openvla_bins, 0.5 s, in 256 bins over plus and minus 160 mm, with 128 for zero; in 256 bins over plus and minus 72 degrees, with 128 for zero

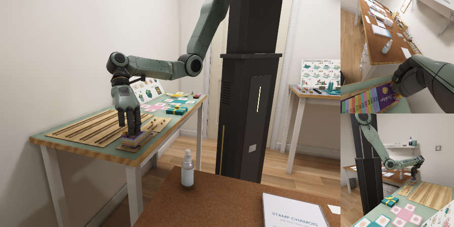R -138 61 713, 1 95 31, 36 28 -89, 4, tips 18 45 149, 31 69 150, 8 67 149, -13 48 73. Base. Camera 342, -1 -95 -30

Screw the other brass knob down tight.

129 127 128 127 193 148 0 128 128 128 128 128 128 128 128 128 128 130 124 128 128 128
